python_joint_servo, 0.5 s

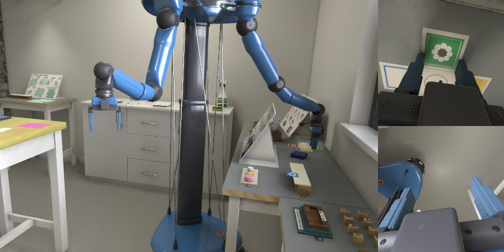R joints 48 13 102 0 -115 -48, 359 -531 1038, 0 0 -100, 0 -100 0, 94. L joints 82 28 42 0 -70 -24, 145 698 833, 0 0 -100, 85 -53 0, 52. Torso joints 841. Base. Camera 1557 -556 1318, -93 30 -22, 29 95 4
right.servo_j([0.846, 0.229, 1.781, 0.000, -2.010, -0.846])
right.gripper.move(0.094)
left.servo_j([1.439, 0.487, 0.728, 0.004, -1.217, -0.425])
left.gripper.move(0.052)
torso.move(0.841)
base.move(0.000, 0.000, 0.000)

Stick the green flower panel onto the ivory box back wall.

right.servo_j([0.846, 0.229, 1.780, 0.000, -2.010, -0.846])
left.servo_j([1.432, 0.518, 0.695, 0.004, -1.215, -0.417])
left.gripper.move(0.053)
